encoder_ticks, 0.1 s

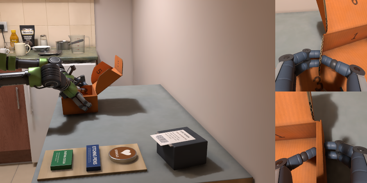R joints -6 -14 105 50 -61 61, 507 -97 33, 65 11 -75, 12 -99 -4, 13, tips 0 -15 128, 12 14 130, -12 15 129. L joints 10 -18 101 66 -71 19, 494 142 40, 83 -26 -50, -32 -94 -5, 0, tips 0 7 128, 12 -7 130, -12 -7 130. Torso joints 658. Base. Camera 523 -1341 444, 15 95 -27, 99 -16 0
1981,1892,3243,2620,1355,2743,13,0,-15,128,12,14,130,-12,15,129,2164,1844,3201,2801,1237,2270,0,0,7,128,12,-7,130,-12,-7,130,658,0,0,2048

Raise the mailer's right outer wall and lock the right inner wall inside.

1984,1870,3218,2675,1421,2636,0,0,-9,124,12,9,128,-12,11,128,2162,1848,3191,2800,1238,2268,0,0,-4,122,12,4,123,-12,9,117,658,0,0,2048
